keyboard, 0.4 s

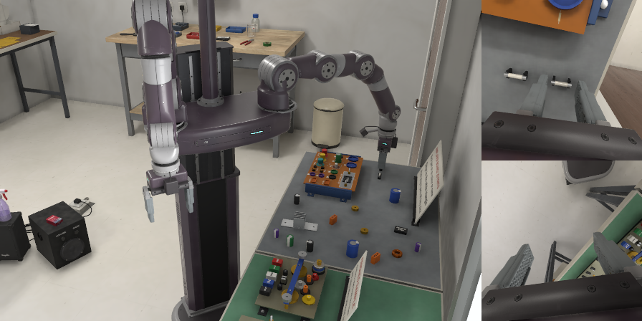R -195 692 1010, 0 100 0, 91 0 40, 94. L 558 907 1649, 0 100 0, 33 0 94, 44. Base. Camera 938, -1 47 88, 100 1 0

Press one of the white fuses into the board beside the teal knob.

L> f4 s1
